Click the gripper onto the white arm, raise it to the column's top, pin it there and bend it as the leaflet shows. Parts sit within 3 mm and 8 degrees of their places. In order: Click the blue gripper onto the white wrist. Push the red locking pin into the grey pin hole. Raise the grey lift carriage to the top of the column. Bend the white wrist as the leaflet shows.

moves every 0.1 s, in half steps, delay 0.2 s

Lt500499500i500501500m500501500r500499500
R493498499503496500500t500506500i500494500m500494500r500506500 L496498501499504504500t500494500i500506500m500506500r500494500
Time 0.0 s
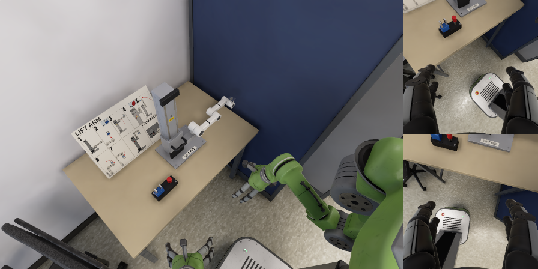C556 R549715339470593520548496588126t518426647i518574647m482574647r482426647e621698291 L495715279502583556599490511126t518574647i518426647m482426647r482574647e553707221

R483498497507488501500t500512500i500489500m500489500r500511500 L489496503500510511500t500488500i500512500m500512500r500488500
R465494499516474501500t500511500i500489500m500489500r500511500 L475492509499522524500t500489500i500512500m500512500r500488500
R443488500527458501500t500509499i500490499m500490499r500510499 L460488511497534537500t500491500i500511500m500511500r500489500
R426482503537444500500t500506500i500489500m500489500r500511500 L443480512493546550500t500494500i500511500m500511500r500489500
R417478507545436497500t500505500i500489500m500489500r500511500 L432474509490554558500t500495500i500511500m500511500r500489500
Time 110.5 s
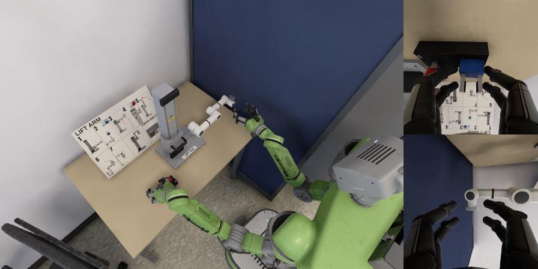C556 R556731446448510585415500448048t518468646i518532647m482532646r482468646e635770353 L452762349453575545431500428043t518529647i518470647m482470647r482530647e542756294

Lt500474488i500538483m500532484r500468484
Lt500464481i500549471m500540474r500460474
Li500548472m500527482r500473482
Lt500462481i500551470m500525485r500475484
Lr500475486
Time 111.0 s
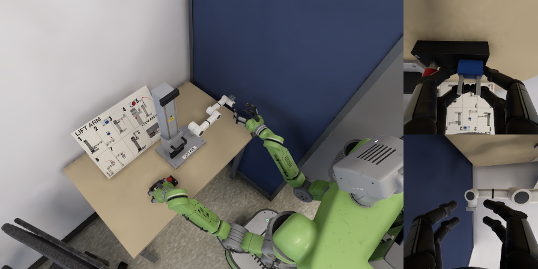C556 R556731446448511585415500448048t518468646i518532647m482532646r482468646e635770353 L452762349453576545431500428037t518526646i518472646m482495638r482505639e541756294

Li500551471r500475485
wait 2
L500492500
L500480500
L500462500
L504448500
L510442506
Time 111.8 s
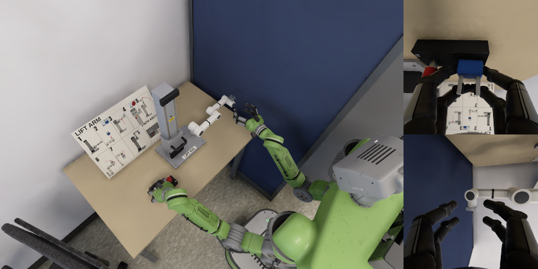C556 R556731446448510585415500448048t518468646i518532647m482532646r482468646e635770353 L452762349453576545431500428037t518525646i518472646m482495639r482504640e541755294

L517442514
R501502503 L530446527
R497504508 L545450541
R491512518 L560450558503500499500
R484518525 L573444571
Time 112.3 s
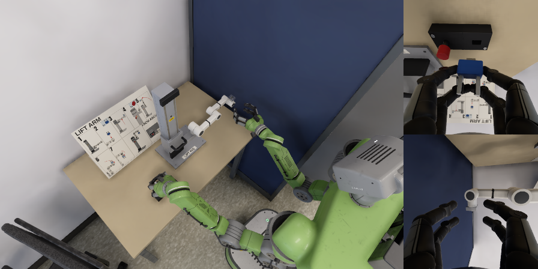C556 R555731446448510585415500448048t518468646i518532647m482532646r482468646e635770353 L455747352453575545431500428037t518525646i518472646m482495639r482504640e538749297

R479522532500502500500 L580442580
R481518533 L580444580501500498500
R482512531 L579448581
R484506528 L579448584
R485504526 L578452586503500499500
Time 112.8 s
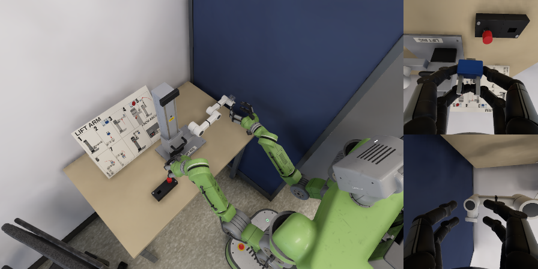C556 R551735453449511585414500449048t518468646i518532647m482532646r482468646e632770356 L473734370453575546431501427037t518525646i518472646m482495639r482504640e541744306

R488504523t500502500i500497500m500497500r500503500 L576456585t501463482
R489500517t500508500i500492500m500492500r500508500e493498507 L574458585e524460551
R494498510t500512500i500488500m500488500r500512500e492498509 L574460585503502499500
Rt500511500i500488500m500488500r500512500e494500506 L574464588
Rt500503499i500495499m500495499r500505499 L571470589
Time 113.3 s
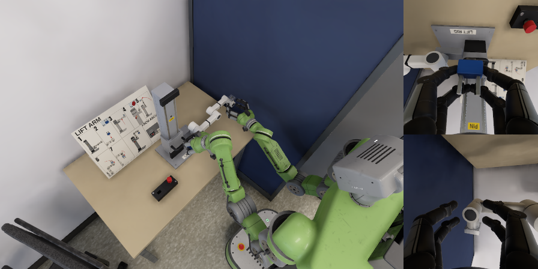C556 R547737460449510585414500449043t518471646i518529647m482529646r482471646e628769361 L493722393453575546432502427037t519525646i518472646m482495639r482504640e547734320

Rt500510496i500483493m500481493r500517493 L570468590503500499500
Rt500521490i500468483m500465482r500531483 L570472590
Rt500529484i500461474m500455471r500540473 L569476592
Rt500521487i500471480m500456472 L567478593504502500500
Rt500516491i500476484m500459475r500537477 L565480594506502499500
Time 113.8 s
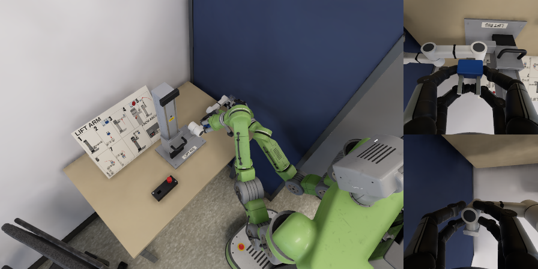C556 R546737460449511585414500449004t518488643i518508641m482520646r482484644e627769361 L511714416453575547432503427037t519525646i518472646m482495639r482504640e554723336

Rt499513492i500478486m500461477r500535479 L565484594
Rt499512493i500479487m500462479r500534480 L563488595
Ri500480488m500463480r500533481 L562490597
Rt499511494m500464480 L558492592504500500500
Ri500481489r500532482 L553496584
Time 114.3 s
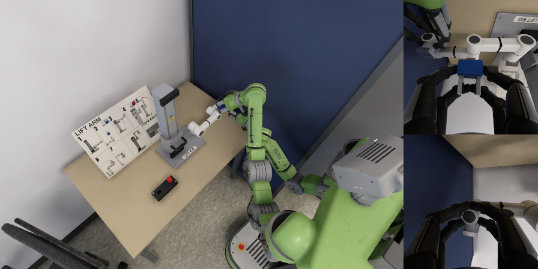C556 R546737460449510585414501448000t519493641i518505640m482519645r482484644e627769361 L528710441454575548432505427037t519525646i518472646m482495639r482504640e563711351

Rt499510494m500465481 L541500569506502499500
Ri500482489r500531483 L530502553
Rm500466482 L517510532
Rt499509495i500482490 L507514514
Ri500483490r500530484 L501516503
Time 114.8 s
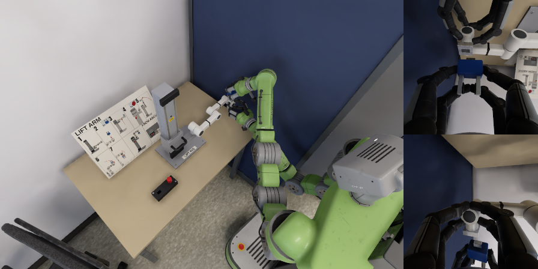C556 R546737460449510585414501448000t519493641i518505640m482519645r482484644e627769361 L541710462454574549432506427037t519525646i518472646m482495639r482504640e570697362

L498512499i501551470
Li501551470
Li501551470
Rm500467483 Li502551470
Lt499463482i502551470
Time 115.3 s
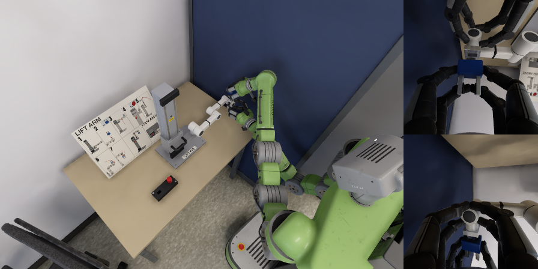C556 R546737460449510585414500448000t519493641i518505640m482519645r482484644e627769361 L542713464454574550432507427037t519525646i518472646m482495639r482504640e570698362

Li502551470
Li502551470
Li502551470
Ri500484491r500529485 Li502551470
Li502551470
Lt500464483i502551470
L502498494i502551470
Li502551470
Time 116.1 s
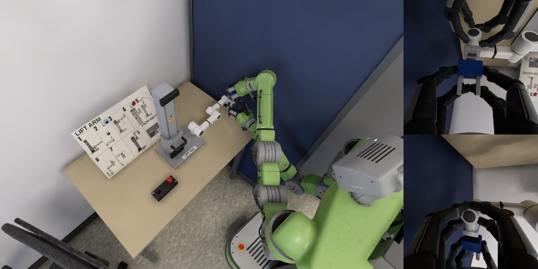C556 R546737460449510585414500448000t519493641i518505640m482519645r482484644e627769361 L542713464454574550432507427037t518525646i518472646m482495639r482504640e570698362

Li502551470
Li502551470
Li502551470
Li502551470
Li502551470
Li502551470
Li502551470
Li502551470
Rt499508496m500468484 Li502551470
Li502551470
L502500497499500502500i502551470
L502504497i502551470
L502506497498500503500i502551470
Rt499507496i500485492m500469485r500528486 L502508497i502551470
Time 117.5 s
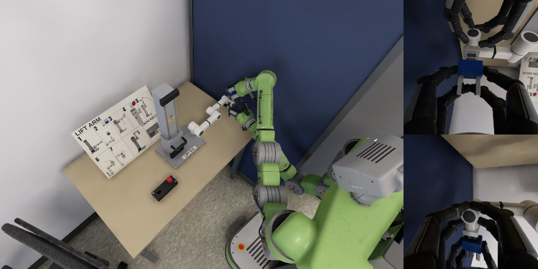C556 R546737460449510585414500448000t519493641i518505640m482519645r482484644e627769361 L542713464454574550432507427037t518525646i518472646m482495639r482504640e570699362

Rr500527486 L502510497i502551470
Ri500486492 L502510497i502551470
Rm500470485 L502506497i502551470
L502502497i502551470
Li502551470
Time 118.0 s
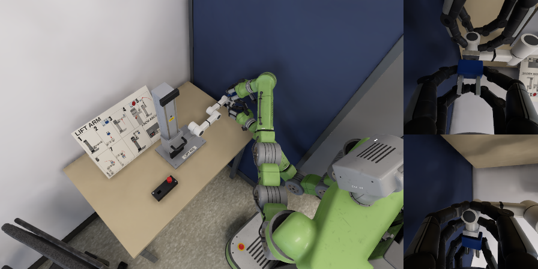C556 R546737460449510585414500448000t519493641i518505640m482519645r482484644e627769361 L542716464453574549432505427037t518525646i518472646m482495639r482504640e570700362

Li502551470
Li502551470
Li502551470
Li502551470
Li502551470
L500500496i502551470
R506494499 L500504496i502551470
R506492499 L500508496i502551470
R506488499 L502512497i502551470
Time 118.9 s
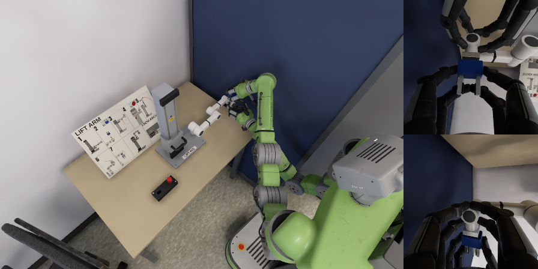C556 R546737460449510585414500448000t519493641i518505640m482519645r482484644e627769361 L542717464453574549432505427037t518525646i518472646m482495639r482504640e570701362

R506486499 L502518497i502551470
R506482499 L502524497i502551470
R506480499 L501530498i502551470
R506476499 L501536498i502551470
R506472499 L500536496t501463481i500551471
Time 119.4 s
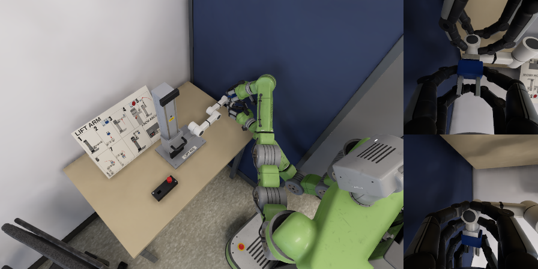C556 R546737460449512585414501448000t519493641i518505640m482519645r482484644e627769361 L542718464453573550432506427037t518525646i518472646m482495639r482504640e570703362

L500536496497500501500
hold
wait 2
L502532497
R506470499 L502528497
R506474499 L502522497
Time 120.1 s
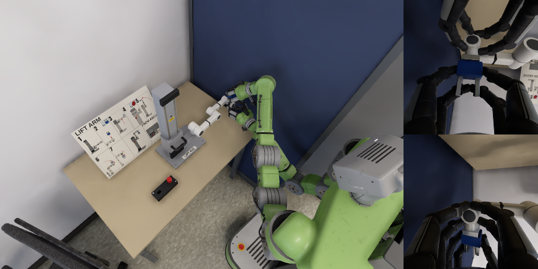C556 R546738460449512585414500448000t519493641i518506641m482519645r482484644e627769361 L542719464453573550432506427037t517524646i518472646m482494640r482504640e570704362

R506476499 L502516497
R506480499e494496506 L500508496e498494499
R506484499e498498503 L500500496
R506486499e498500503 L500494496
R506488499 L500488496
